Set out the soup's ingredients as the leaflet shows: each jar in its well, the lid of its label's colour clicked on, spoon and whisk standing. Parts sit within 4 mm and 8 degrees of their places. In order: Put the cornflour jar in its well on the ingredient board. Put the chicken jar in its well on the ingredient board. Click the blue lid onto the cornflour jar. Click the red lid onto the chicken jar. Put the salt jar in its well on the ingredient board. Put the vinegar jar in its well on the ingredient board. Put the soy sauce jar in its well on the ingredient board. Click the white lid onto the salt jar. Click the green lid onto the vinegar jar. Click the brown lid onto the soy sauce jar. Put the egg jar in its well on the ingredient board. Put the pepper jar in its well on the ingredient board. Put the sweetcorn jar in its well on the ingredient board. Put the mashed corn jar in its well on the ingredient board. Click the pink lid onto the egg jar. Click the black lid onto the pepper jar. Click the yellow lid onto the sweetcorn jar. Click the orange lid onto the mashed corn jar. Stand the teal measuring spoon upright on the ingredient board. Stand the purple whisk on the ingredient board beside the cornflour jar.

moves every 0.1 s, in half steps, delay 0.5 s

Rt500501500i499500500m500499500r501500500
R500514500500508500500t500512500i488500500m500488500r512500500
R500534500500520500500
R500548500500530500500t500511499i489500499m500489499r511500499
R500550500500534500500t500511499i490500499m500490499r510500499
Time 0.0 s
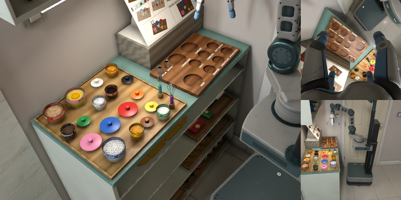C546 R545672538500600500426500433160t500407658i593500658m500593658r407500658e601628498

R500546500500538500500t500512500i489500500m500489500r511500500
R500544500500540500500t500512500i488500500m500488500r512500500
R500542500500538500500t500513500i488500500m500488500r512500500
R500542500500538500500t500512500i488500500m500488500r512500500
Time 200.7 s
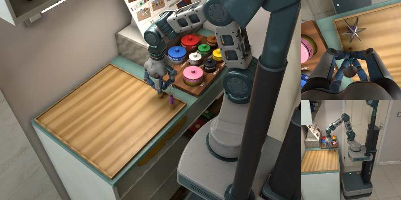C546 R488738497500600500401500513015t500483656i517500656m500517656r484500656e541632469

Rt500520487
R500488500
R500468500
R500448503
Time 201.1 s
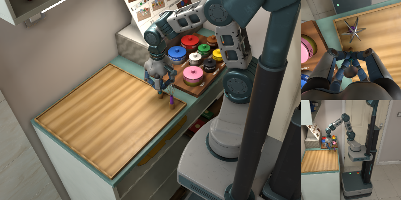C546 R488738497500600500401500513009t500486655i514500656m500514655r486500656e541632469

R500436510
R501442530
R501460560
R499478583
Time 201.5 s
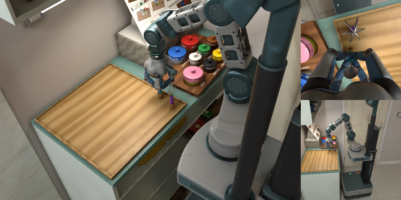C546 R488736497500600500401500513007t500487654i513500655m500513654r487500655e541631469

R500492596
R501498597
R501500597
R501504584
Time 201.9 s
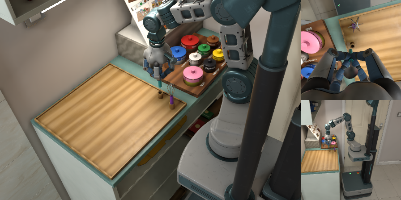C546 R488725500499600500401499513007t500487654i513500655m500513654r487500655e545630467

R500510562
R501512536
R499506514
hold
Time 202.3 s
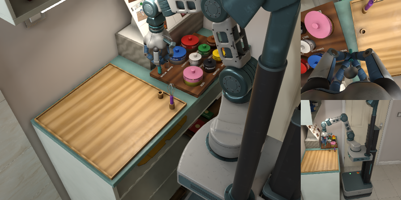C546 R489722521500600499401500513007t500487654i513500655m500513654r487500655e540633475

hold
hold
R500502500500496500500
R500504500500492500500
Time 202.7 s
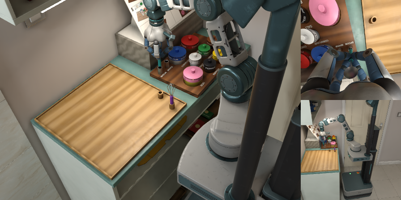C546 R489724533500600499401500513007t500487654i513500655m500513654r487500655e536636483

R500508500500490500500
R500510500500492500500
R500514500500494500500
R498518499
